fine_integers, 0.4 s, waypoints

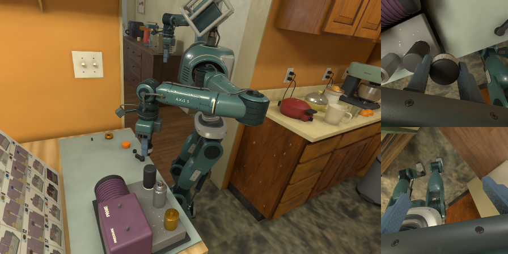R 252 -244 346, 0 0 -100, 0 -100 0, 110. L 244 465 179, 0 0 -100, -9 -100 0, 38. Base. Camera 157 1067 604, -8 -88 -47, -99 1 13
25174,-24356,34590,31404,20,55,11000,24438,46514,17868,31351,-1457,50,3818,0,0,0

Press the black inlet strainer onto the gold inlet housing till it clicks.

25187,-24338,34572,31404,17,53,11000,17941,59465,19633,31041,4782,49,2977,-4,2,0
